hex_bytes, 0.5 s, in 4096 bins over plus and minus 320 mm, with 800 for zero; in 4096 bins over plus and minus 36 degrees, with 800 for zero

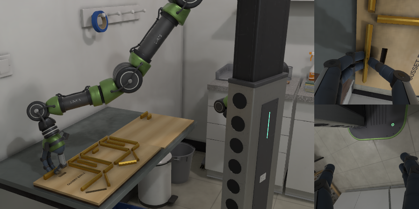R 431 770 1596, 19 96 -20, -65 28 70, 126, tips 0 -75 146, 12 74 147, -12 74 147. L -395 647 1150, -12 99 7, 88 13 -45, 4, tips 0 10 143, 12 -11 145, -12 -11 146. Base. Camera 1484, 0 32 95, 100 1 0

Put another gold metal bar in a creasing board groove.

80080080080080080000080080080080080080080080080081C7F077890E7E5804EF38008558228007A38238007A981D800800800
